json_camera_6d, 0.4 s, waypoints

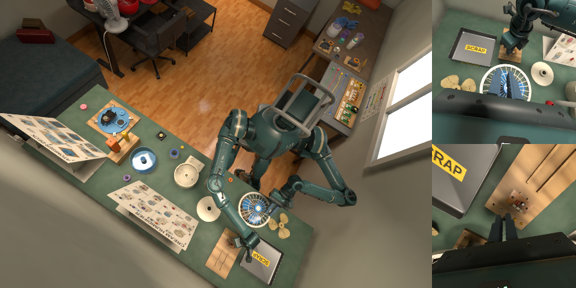R 124 518 1136, -18 39 90, -94 21 -28, 8. L 268 346 1058, -51 78 35, -82 -57 6, 13. Base. Camera 1273, 18 -38 -91
{"right": {"position": [0.124, 0.518, 1.136], "rotation": [0.300, 0.895, -0.329, -0.937, 0.211, -0.278], "gripper": 0.008}, "left": {"position": [0.268, 0.346, 1.058], "rotation": [-0.250, 0.258, -0.933, -0.822, -0.566, 0.064], "gripper": 0.013}, "base": [0.000, 0.000, 0.000]}

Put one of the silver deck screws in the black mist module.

{"right": {"position": [0.004, 0.411, 1.099], "rotation": [0.272, 0.902, -0.335, -0.946, 0.186, -0.267], "gripper": 0.005}, "left": {"position": [0.268, 0.345, 1.058], "rotation": [-0.250, 0.258, -0.933, -0.823, -0.565, 0.064], "gripper": 0.013}, "base": [0.000, 0.000, 0.000]}
